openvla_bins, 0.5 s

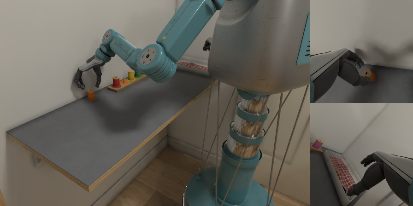R 282 -260 1201, -6 52 85, -4 -86 52, 90, tips 16 -5 125, 21 99 125, 4 100 125. L -274 -77 960, -7 84 54, 97 -6 22, 42, tips 15 -18 125, 21 -75 125, 4 -76 126. Base. Camera 461, 3 -88 -47

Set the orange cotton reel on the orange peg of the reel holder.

128 128 128 128 128 128 240 128 128 128 128 128 128 128 128 128 127 150 139 128 128 128 113 128 128 128 128 128 128 128 128 128 128 128 128
